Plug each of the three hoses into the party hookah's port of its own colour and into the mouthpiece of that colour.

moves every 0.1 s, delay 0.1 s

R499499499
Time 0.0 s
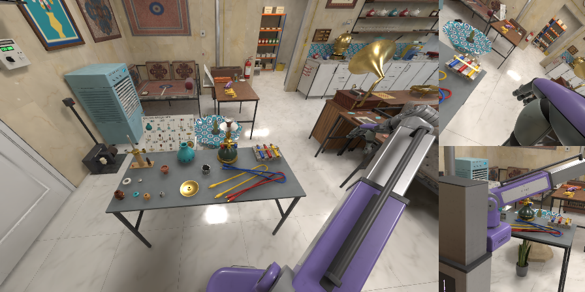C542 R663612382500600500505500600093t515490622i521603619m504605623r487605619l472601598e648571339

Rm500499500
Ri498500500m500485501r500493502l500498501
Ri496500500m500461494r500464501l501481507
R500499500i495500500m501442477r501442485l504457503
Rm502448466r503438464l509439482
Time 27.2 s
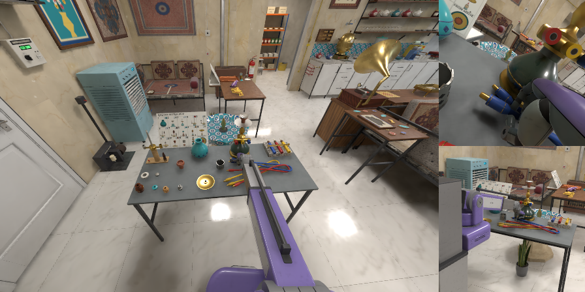C541 R535708446485598515510487599000t518535604i519559605m506536586r491531578l482532570e544657386

R502483499500500504500t503523485i505478482m500498496r500499496
Ri504479483m500498496r500499496l501499496
Rt503522486m500498496r500499496l501500496
Rm500499496r500499496
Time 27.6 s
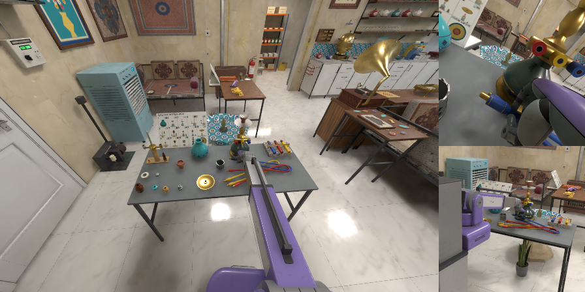C541 R536704446482597515511487599000t518536604i519558604m506533581r491530573l483531564e545654386

Rm500499496r500499496l501500496
R507497498500502501500m500499496r500499496l501500496
R518495497499505503500m500499496r500499496
R533492495498509505500m500499496r500499496l500500496
R545490493497513507500m500499496r500500496
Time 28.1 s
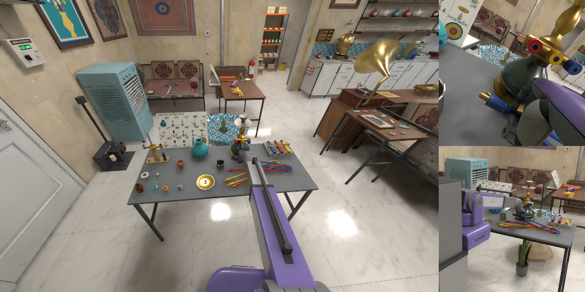C541 R540703445480597515515488598000t518536604i519558604m507532576r492529569l484531559e550652385

R554489491496516508500m500500496r500500496
R558488490496517508500r500500497
R559489490497518508500m500501498r500500497
R558491491499519507500m500500498
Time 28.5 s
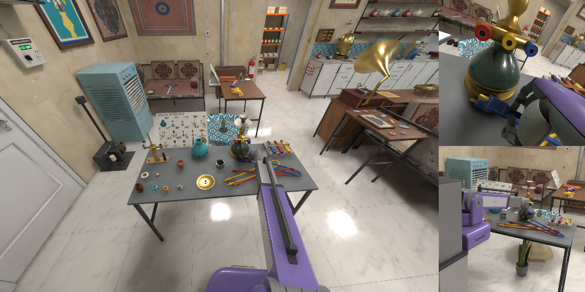C541 R560699442473595515537496593000t518536604i519558604m507532572r492528565l483531556e566648383

R556495491499520505500
R553499492499520503500
R549503493499520501500
R547506494499521499500
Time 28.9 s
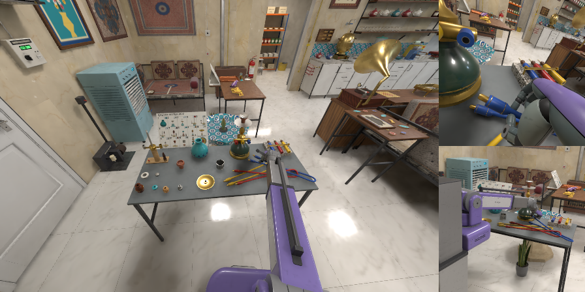C541 R582698439470593521560501580000t518536604i519558604m507532570r492528564l483531556e578648380

R545507494499521498500
R544507494499520498500
R543507494499520498500
R544507494499521498500
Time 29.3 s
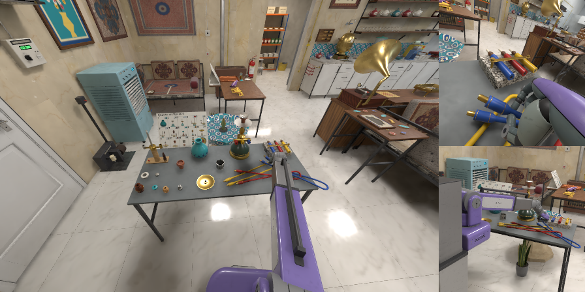C541 R600701438478594527580501560000t518536604i519558604m507532570r492528564l483531556e585650381

R543507495499521499500
R542507496499520499500
R532507503499516499500
R514505514499509499500
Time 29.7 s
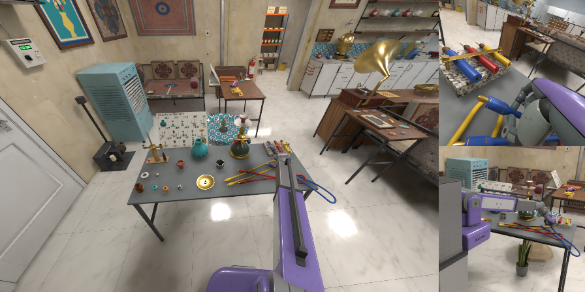C541 R617704436487594531593501537000t517536604i519558604m507532570r492528564l483531556e592653385

R501503518
R497501511500501499500
hold
hold
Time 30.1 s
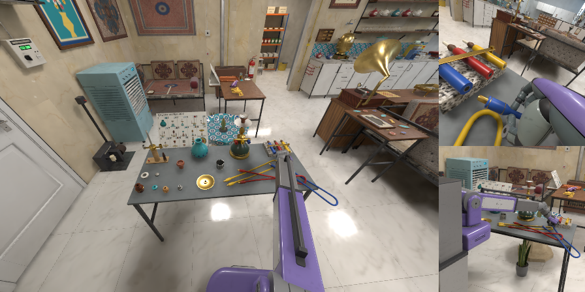C541 R619706442490595531595500532000t517536604i519558604m507532570r492528564l483531556e591654391

hold
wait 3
R499499499
hold
hold
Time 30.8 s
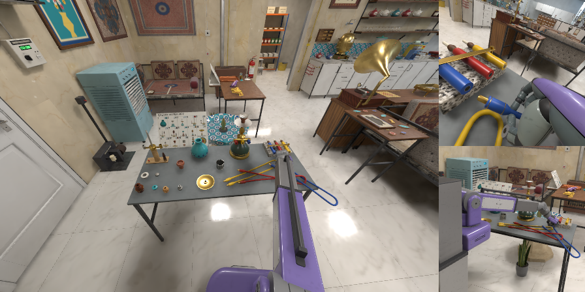C541 R618706442490595531595500532000t517536604i519558604m507532570r492528564l483531556e591654391

hold
R501501506
R502503512
R502504515
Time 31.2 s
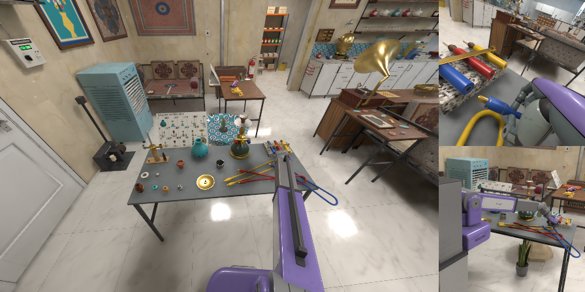C541 R619707444490595531595500532000t517536604i519558604m507532570r492528564l483531556e591655393

R501503513
R500502508
R500500503
hold
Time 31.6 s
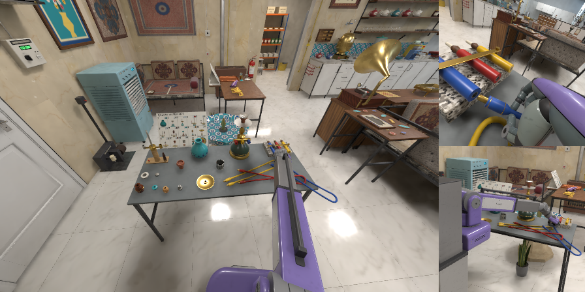C541 R619708448490595531595500532000t517536604i519558604m507532570r492528564l483531556e591656397

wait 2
R499499502
R498499505500501501500
R497498506
R497497505499502500500
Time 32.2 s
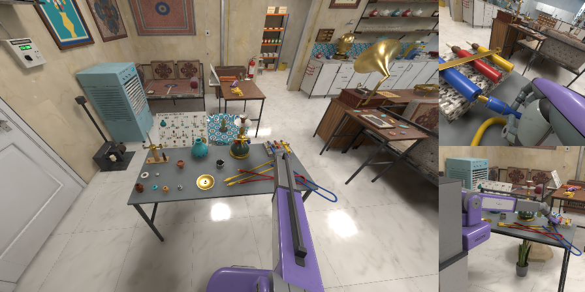C541 R619708449489595531595501531000t517536604i519558604m507532570r492528564l483531556e591656398

R498497503
hold
R500499500
hold
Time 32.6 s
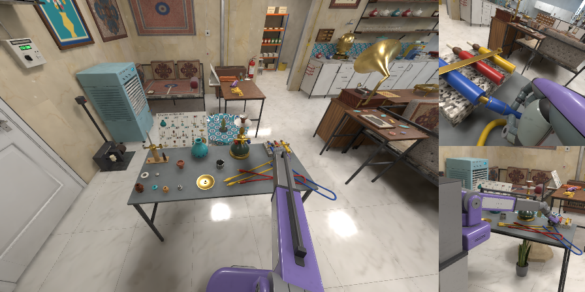C541 R618708450490595530595501530000t517536604i519558604m507532570r492528564l483531556e590656400

hold
hold
R497497499498506500500
R494495498495511500500
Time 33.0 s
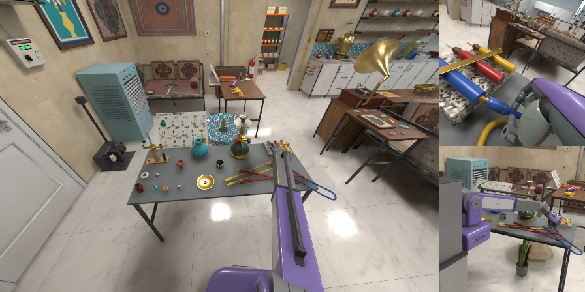C541 R618708450490595530596501529000t517536604i519558604m507532570r492528564l483531556e590656400

R492494499493514499500
R491493499493514499500
R491494500493514499500
R491493501493514500500
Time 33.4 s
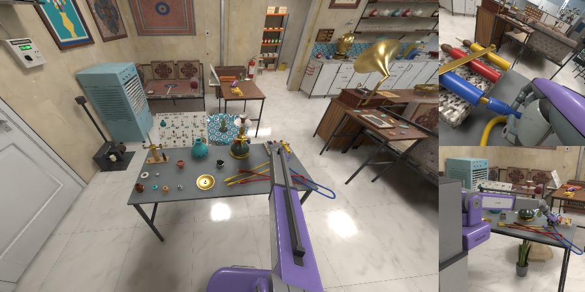C541 R615706449496597523599502512000t517536604i519558605m507532570r492528564l483531556e584653407

R490494503493515499500
R490494504493514499500
R493495506495509499500
R497497507t503521485
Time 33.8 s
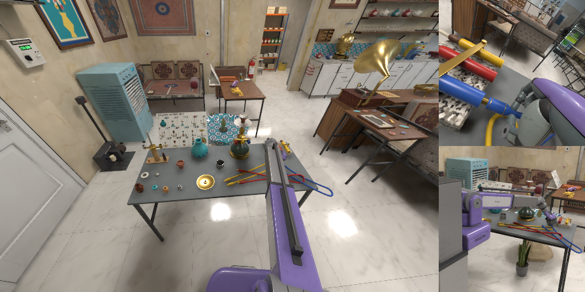C541 R612705449500599515600501493000t517536604i519558605m507532570r492528564l483531556e579651417

R498498507
R498499508
R498498508
R499499507
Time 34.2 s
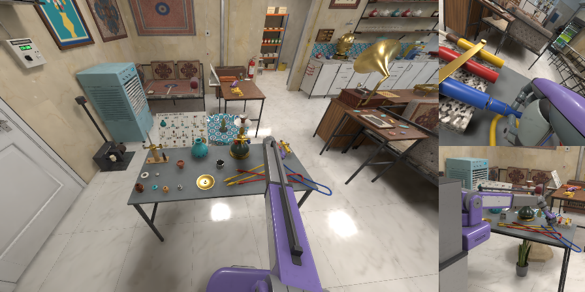C541 R612704451500599514600501492000t517537604i519558605m507532570r492528564l483531556e579651419

hold
hold
R499499502
R499499500
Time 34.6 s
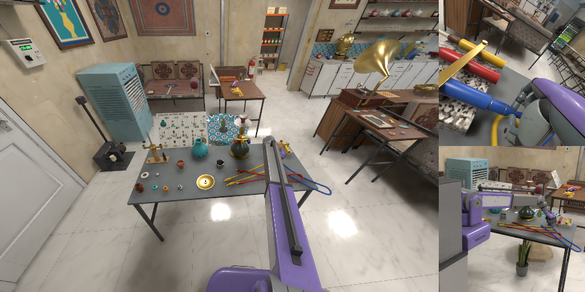C541 R612704452500599514600501491000t517537604i519558605m507532570r492528564l483531556e579651419

R499499498
R500499497
hold
hold
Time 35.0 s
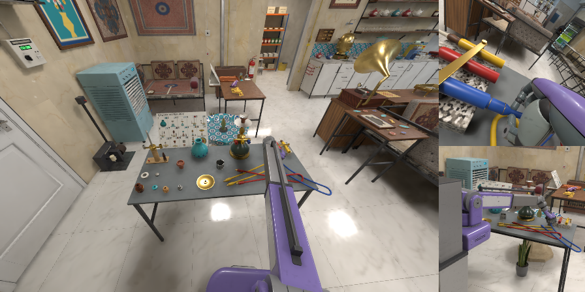C541 R612704450500599514600501492000t517537604i519558605m507532570r492528564l483531556e579651418

hold
R499498500
R499499501
Rt502515490i503484488m500501504r500501502l501499504
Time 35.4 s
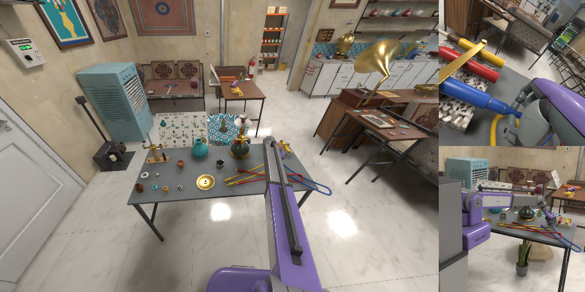C541 R612704450500599514600501492000t517537604i519558605m507532570r492528564l483531556e579651418

Rt501504497i500496496m500502510r500500503l500500510
Rt501495500i499506500m500503512r500501509l499501512
Rt501493500i499507500m500503513l499501507
R500498500t501492501i499507501
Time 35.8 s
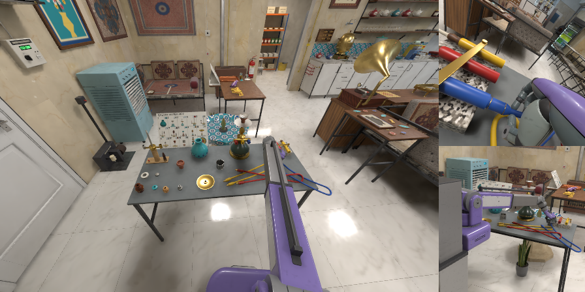C541 R612704451500599514600501492001t518533604i518563605m507535582r492529573l482531566e579651418

Rt500496500i499504500r500501503l500501502
Rt500499500i500501500
R501497498t500501500i500499500r499501503l500501502
R500488497t500501500r499501502l500500504
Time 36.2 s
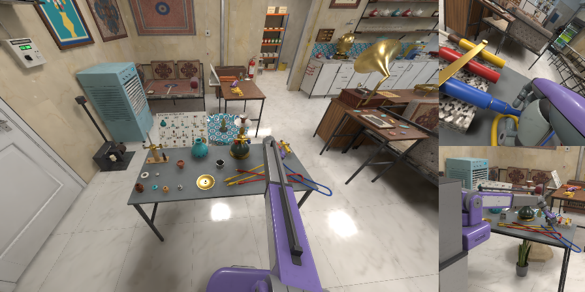C541 R612704451500599514600501492007t518529604i518567605m507536587r492530576l482532568e579650418

R499477496500499500500
R492474493500495500500r500501501l500500501
R483478489500490500500l501500501
R474488486500485500500
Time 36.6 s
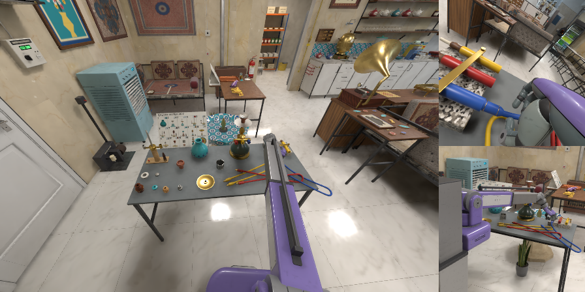C541 R609696448500599514600501498006t518530604i518566605m507536587r491531578l482532570e576643414

R470496486500481500500
R467500486499479500500
R467501486499479500500
R467501485500480500500
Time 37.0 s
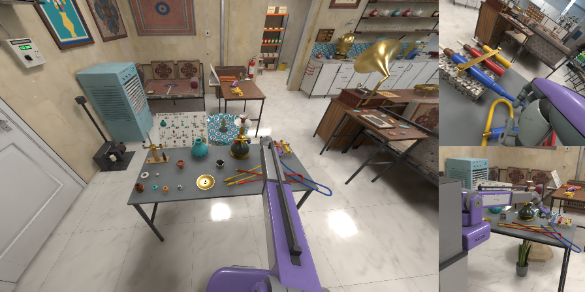C541 R596695443497599512597500525006t518530604i518566605m507536587r491532579l482532571e568642402

R467501485500480501500
R467500485500480501500
R467500485500479500500
R467501485500479500500
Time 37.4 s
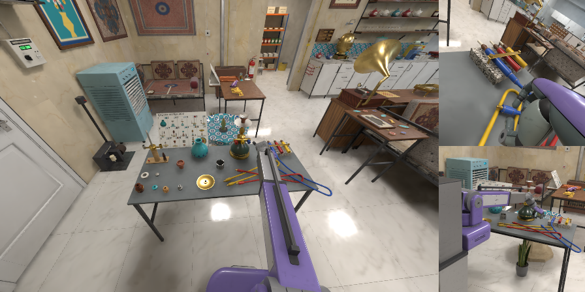C541 R583696437494599510586500550006t518530604i518566605m507536587r491532579l482532571e561643390

R467501486500479500500
R467501486500480501500
R468501486500480501500
R467501485500480501500
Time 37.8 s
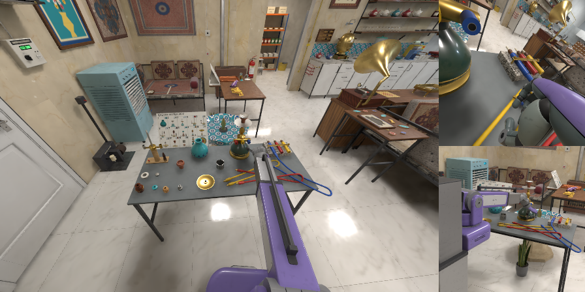C541 R569696432491599508569500573006t518530604i518566605m507536587r491532579l482532571e556643380

R467501485500480500500
R466501485500479500500
R467501486499479500500
R468504487499480501500
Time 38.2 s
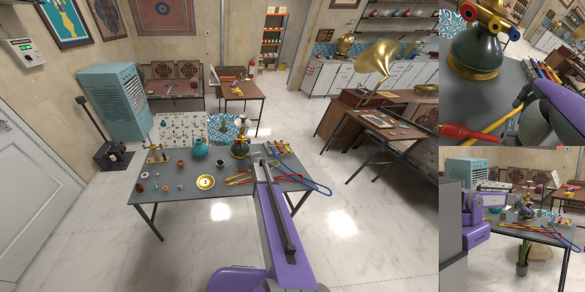C541 R556697426490599505546500589006t518530604i518566605m507536587r491532579l482532571e551643373

R471508488500482501500
R482517492500488501500
R492522496
R499517499
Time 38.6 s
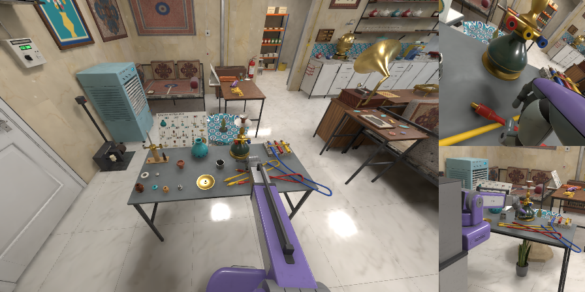C541 R548703423489599503530500596006t518530604i518566605m507536587r491532579l482532571e548648370

hold
hold
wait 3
R502499500
hold
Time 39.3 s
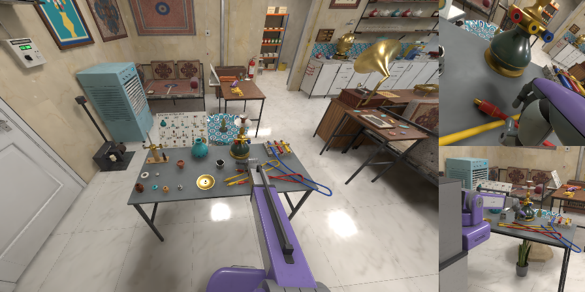C541 R548705423489599503530501595006t518530604i518566605m507536587r491532579l482532571e548650370

hold
hold
R500500500497500501500
R499502500494501502500
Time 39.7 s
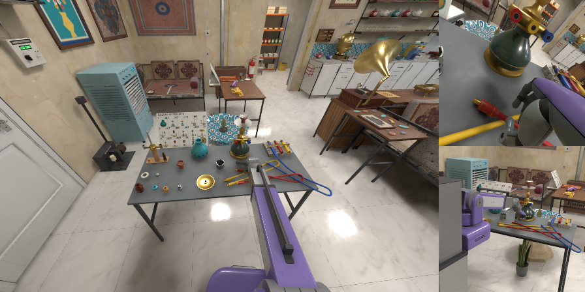C541 R548705423488599502530502595006t518530604i518566605m507536587r491532579l482532571e549650370

R499503500491501503500
R498503500490501503500
R499503501490501503500
R499503501490501503500
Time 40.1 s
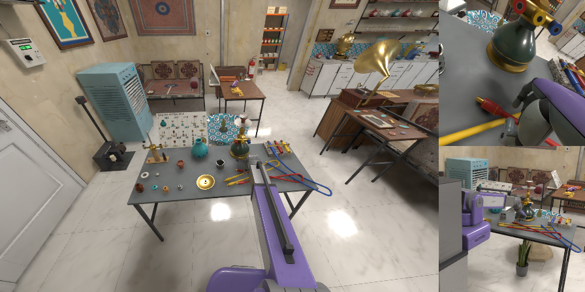C541 R547707423485598489531515594006t518530604i518566605m507536587r491532579l482532571e549648377

R499503501490501504500
R498504501490501504500
R499505501490501503500
R499507501491500503500
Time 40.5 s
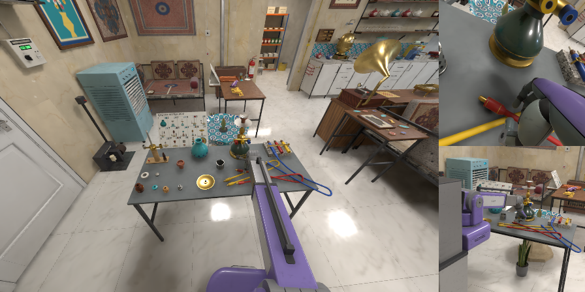C541 R546709423480595476531529590006t518530604i518566605m507536587r491532579l482532571e550648384

R500510500494500502500
R500512499
R500508499
hold
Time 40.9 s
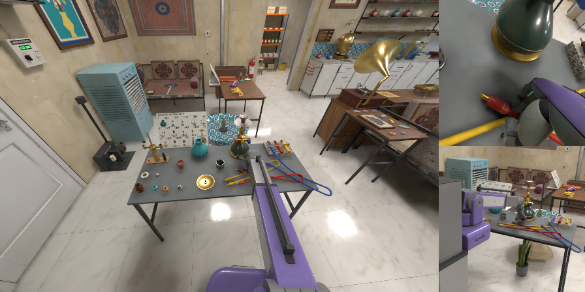C541 R546713423478593471531535589006t518530604i518566605m507536587r491532579l482532571e551651387

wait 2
Rt500503500i501497500
Rt500505500i501495499
hold
Ri500495499
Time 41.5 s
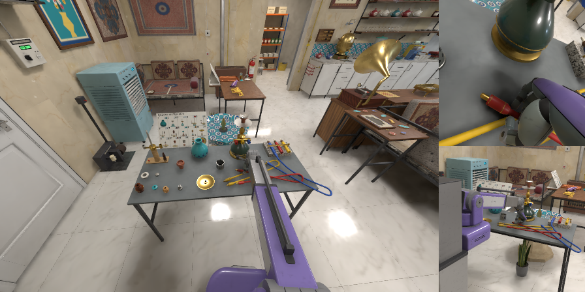C541 R546713423478593471531535589000t518534604i519562604m507536587r491532579l482532571e551651387

Ri500495499
Rt500501500
Rt500502500i501495499
Rt500504500i501495498
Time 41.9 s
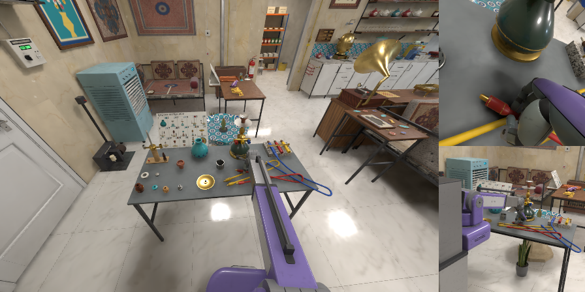C541 R546713423478593471531535589000t518535604i519559605m507536587r491532579l482532571e551651387

R500494499t500504500
R500485499t500504498i501495497
R501477499501500502500t501512492i503487490m500499497r500499496l501500497
R501474499502500504500t503520486i505480484m500498496l501499496
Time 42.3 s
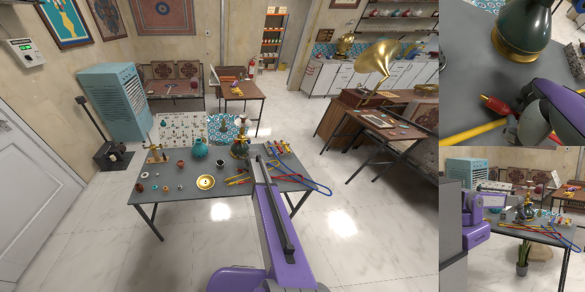C541 R546708423477593472531534589000t518536604i519558605m507536586r491532578l482532570e551648387

R501479499502500505500t503521485i505479482m500498496r500499496l502499496
Rm500498496r500499496l502499496
R501496499m500498496r500499496l502500496
Rm500499496r500499496l501499496
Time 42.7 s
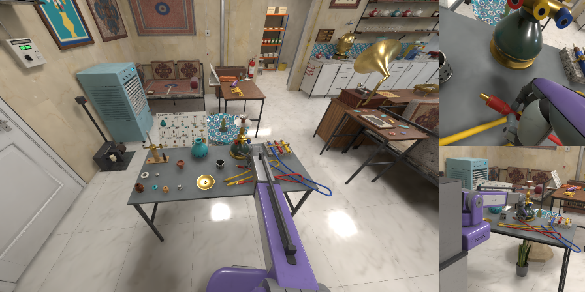C541 R546703423473593473529534589000t518537604i519558604m507533581r492530573l483531564e553644386

Rm500499496r500499496l501499496
R502498500500501500500m500499496r500499496l500500496
R509496502502504501500m500499496r500499496
R519493504504507501500t503521485m500499496r500499496
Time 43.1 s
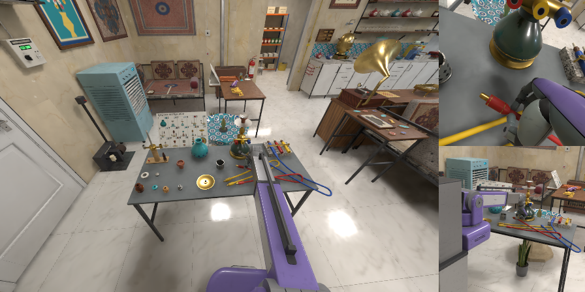C541 R547703424473593474531534589000t518537604i519558604m507532576r492529569l483530559e554643386

R530490507507512502500m500500496r500500496l500501498
R537488509508515502500r500500496
R542486510510518502500m500500497r500500496
R542486510510518501500m500501498
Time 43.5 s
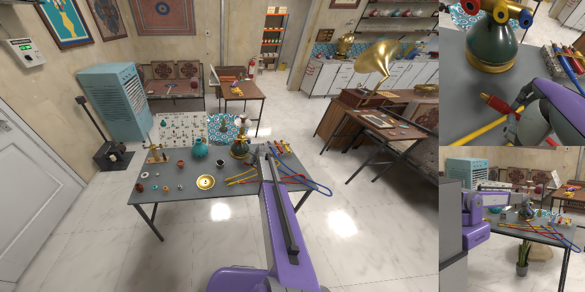C541 R560699428466594490546526585000t518538604i519558604m507532572r492529565l483531557e564642383

R542486510510518500500m500501498r500500497
R542486510510518500500
R541486510510518499500
R541487510510518499500
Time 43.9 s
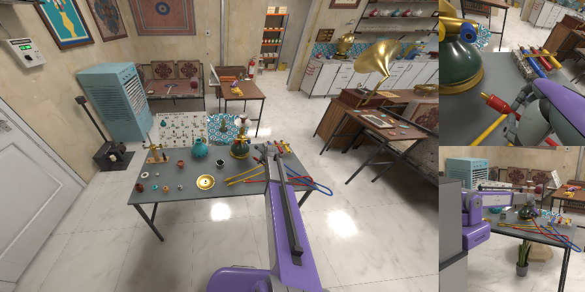C541 R576693433466593511566516574000t518538604i519558604m507533570r492529564l483531557e573640380

R539487510510518498500
R540488510509519498500
R541491509508519497500
R545495508507519497500
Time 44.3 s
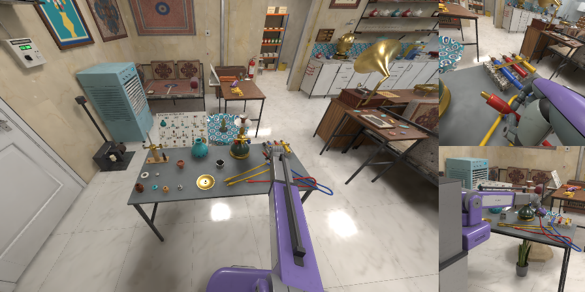C541 R592689438473591530583506556000t518538604i519558604m507533570r492529564l483531557e579639381

R549504505504519496500
R551513503501519496500
R551522500498517496500
R551527498495515497500
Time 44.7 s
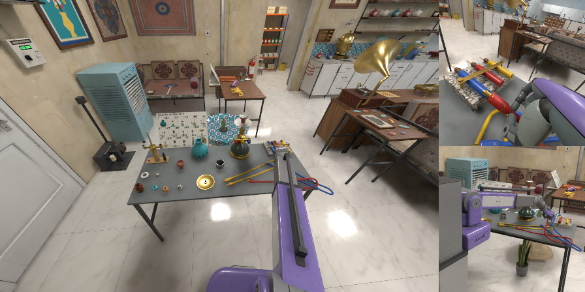C541 R612693440485592538594501533000t518538604i519558604m507533570r492529564l483531557e587645385

R548530498494514497500
R544528500494513498500
R527520510496509498500
R511511518
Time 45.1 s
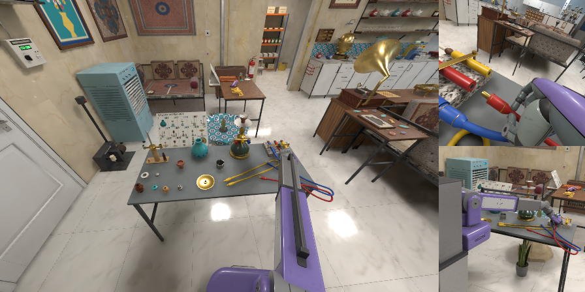C541 R629705441493594532599501517000t518538604i519558604m507533570r492529564l483531557e597653394

R500503515
R499500506
hold
hold
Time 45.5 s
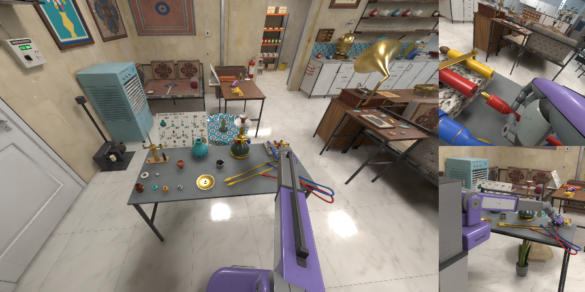C541 R629706445495595532599500516000t518538604i519558604m507533570r492529564l483531557e597654398

hold
hold
hold
R499499500
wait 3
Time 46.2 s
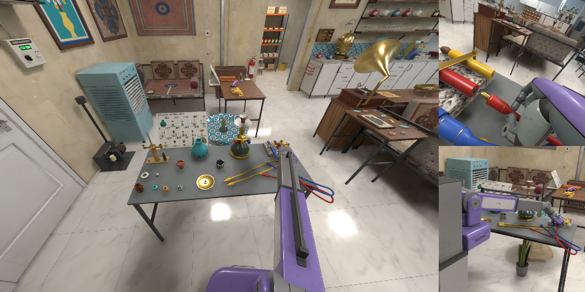C541 R629706445495595532599500516000t518538604i519558604m507533570r492529564l483531557e597654398

R499500504
R498502508
R498502509
R499500506
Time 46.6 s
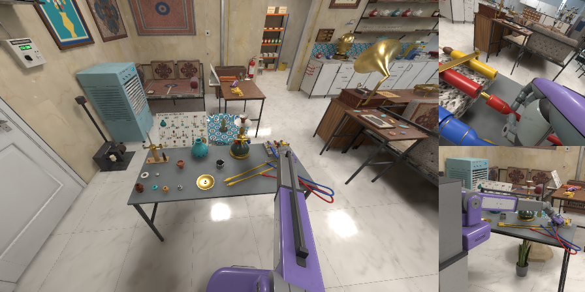C541 R628707448494595532599500516000t518538604i519558604m507533570r492529564l483531557e596655401

R499497505497501500500
R498495505495502500500
R499496504
R500498501498501500500
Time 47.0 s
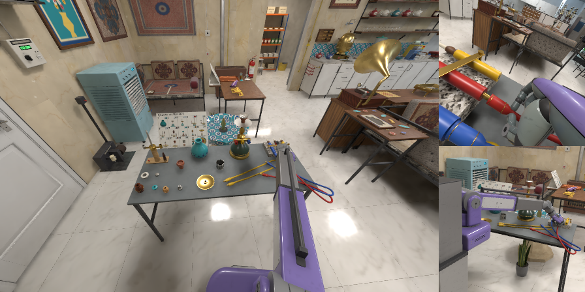C541 R628706450495596527599501515000t518538604i519558604m507533570r492529564l483531557e596653405

hold
hold
R498495503494502499500
R497491505488504499500
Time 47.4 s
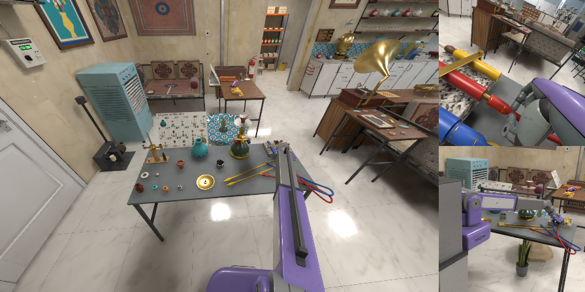C541 R628705450496597524599501513000t518538604i519558604m507533570r492529564l483531557e595653407

R497492507489503499500
R498496508
R498499508
R499499508
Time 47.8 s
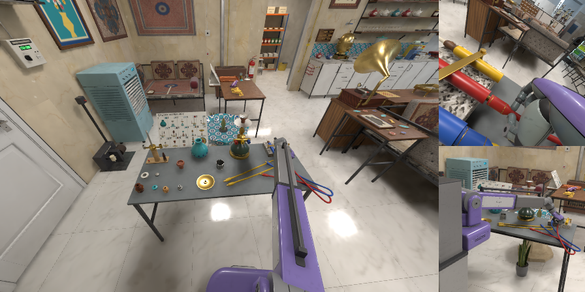C541 R627704452497599515599501511000t518538604i519558604m507533570r492529564l483531557e594650414

R499499508
R499499506
hold
hold
R499499503
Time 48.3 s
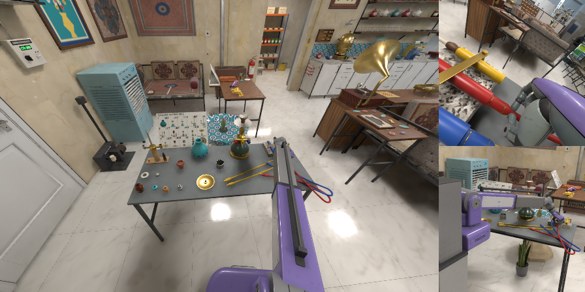C541 R627704453497599515599501511000t517538604i519558605m507533570r492529564l483531557e594650416

R500499500
R500499498
R500499496
hold
hold
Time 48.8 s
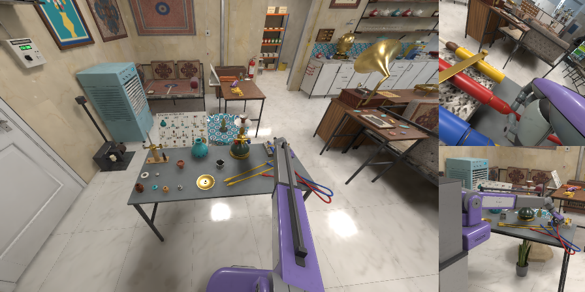C541 R627704452497599515599501511000t518538604i519558605m507533570r492529564l483531557e594650414

hold
R500499500t503519487i505480484l501500500
R500499501t502517489i504482486
Rt502511493i503487491m500500503r500500502l500500502
Rt501501499i501498497m500501505r500499506l500500508
